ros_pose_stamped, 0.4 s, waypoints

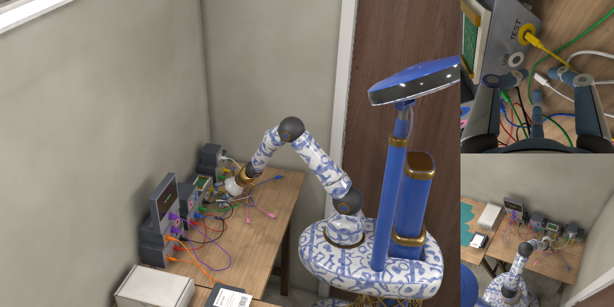R 606 -191 862, 65 -7 -75, -75 10 -66, 39, tips 0 -25 147, 25 14 146, -25 14 146. Base. Camera 140 1453 2189, 20 -82 -54, -98 -21 -4
pose: {position: {x: 0.6058, y: -0.1911, z: 0.8624}, orientation: {x: -0.618, y: 0.704, z: -0.259, w: 0.237}}
gripper: {position: 0.0390}
thumb: {thumb_x: 0.0000, thumb_y: -0.0252, thumb_z: 0.1466}
index: {index_x: 0.0247, index_y: 0.0137, index_z: 0.1461}
middle: {middle_x: -0.0254, middle_y: 0.0144, middle_z: 0.1462}
base: {forward: 0.0000, left: 0.0000, turn_left: 0.000}

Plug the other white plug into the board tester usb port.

pose: {position: {x: 0.6063, y: -0.1919, z: 0.8625}, orientation: {x: -0.621, y: 0.701, z: -0.258, w: 0.238}}
gripper: {position: 0.0293}
thumb: {thumb_x: 0.0000, thumb_y: -0.0197, thumb_z: 0.1466}
index: {index_x: 0.0195, index_y: 0.0115, index_z: 0.1468}
middle: {middle_x: -0.0200, middle_y: 0.0111, middle_z: 0.1470}
base: {forward: 0.0002, left: -0.0001, turn_left: 0.000}
